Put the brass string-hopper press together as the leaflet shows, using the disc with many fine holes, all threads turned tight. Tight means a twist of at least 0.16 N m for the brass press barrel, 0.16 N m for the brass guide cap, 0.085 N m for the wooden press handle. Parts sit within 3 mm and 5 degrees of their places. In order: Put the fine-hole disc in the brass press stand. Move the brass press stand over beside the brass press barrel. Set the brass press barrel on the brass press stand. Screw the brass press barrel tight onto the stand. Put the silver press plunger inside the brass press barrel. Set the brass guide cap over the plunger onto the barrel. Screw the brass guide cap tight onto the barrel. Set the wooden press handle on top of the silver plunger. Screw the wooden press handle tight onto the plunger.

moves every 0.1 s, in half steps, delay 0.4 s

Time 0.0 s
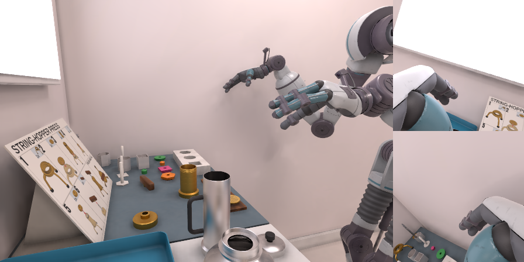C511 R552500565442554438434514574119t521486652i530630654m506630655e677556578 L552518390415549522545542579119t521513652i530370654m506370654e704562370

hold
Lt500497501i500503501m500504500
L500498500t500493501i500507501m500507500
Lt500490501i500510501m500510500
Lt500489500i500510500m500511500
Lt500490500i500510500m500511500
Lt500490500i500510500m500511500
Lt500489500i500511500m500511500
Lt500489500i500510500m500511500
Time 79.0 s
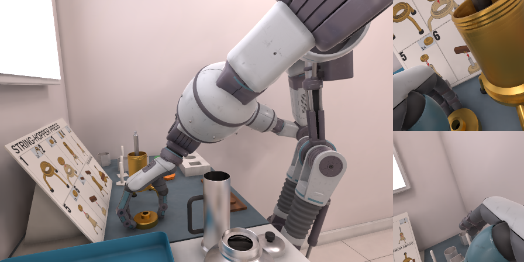C511 R492541528450553431413470540119t521486652i530630654m506630655e647564572 L464587401500600500591500542060t521483653i530402654m506403654e543470330

L499452506500496500500
L498420510500492500500
L496392516500490500500
L493376521500486500500
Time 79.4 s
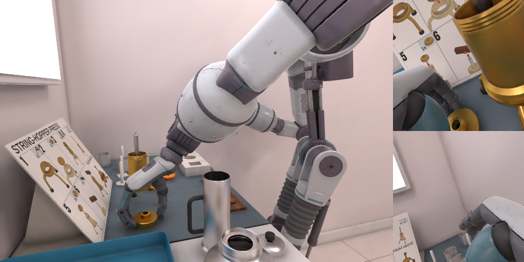C511 R492541528450553431413470540119t521486652i530630654m506630655e647564572 L464586401500600500591500542059t521483653i530403654m505404654e544470330

L492372525500484500500e499470498
L492372525498482500500e489470502
L491372529499480498500e480472507
L489374534500478498500e467478517
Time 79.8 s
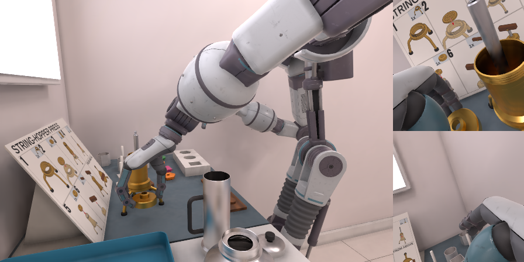C511 R492540528450553431413470540119t521486652i530630654m506630655e647564572 L464570403500600500589500546059t521483653i530403654m505405654e546466328

L488380542500474498500e448480526
L484390548498468500500e429482538
L484408548498468500500
L486436540498474500500
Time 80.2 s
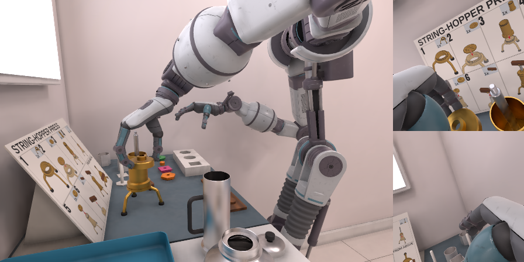C511 R492540528450553431413470540119t521486652i530630654m506630655e647563572 L462541409500600501581500559059t521483653i530403654m505405654e544459329

L492470525499484498500
L496486509
L500494502500498500500
hold
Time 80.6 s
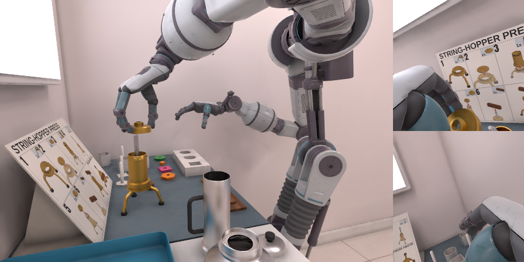C511 R492541528450553431413470540119t521486652i530630654m506630655e647563572 L459524417499600500567500574059t521483653i530403654m505405654e531457336

hold
L493504513
L486510525
L481522536
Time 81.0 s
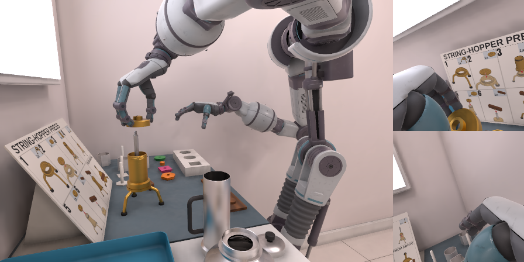C511 R492540528450553431413470540119t521486652i530630654m506630655e647563572 L458522418500600500565500576059t521483653i530403654m505405654e529456337

L478532538
L486544525
L495550511e485512513
L502542500
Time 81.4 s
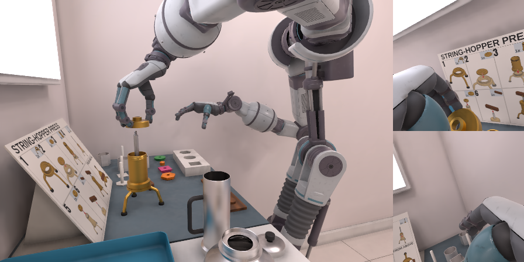C511 R492541528450553431413470540119t521486652i530630654m506630655e647563572 L456524422500600500565500576059t521483653i530403654m505405654e525458340

L500524498
L500508498
hold
hold
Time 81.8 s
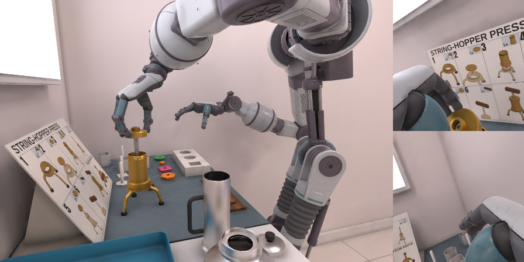C511 R492541528450553431413470540119t521486652i530630654m506630655e647564572 L454534426500600500565500576059t521483653i530403654m505405654e520461344

hold
hold
L500516500
L500534502
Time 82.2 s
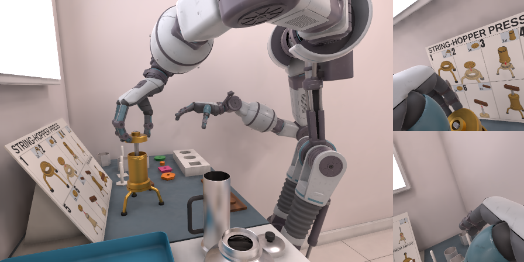C511 R492541528450553431413470540119t521486652i530630654m506630655e647564572 L454535425500600500565500576059t521483653i530403654m505405654e520461344

L501552502
L502552500
L500542498
L500528500
hold
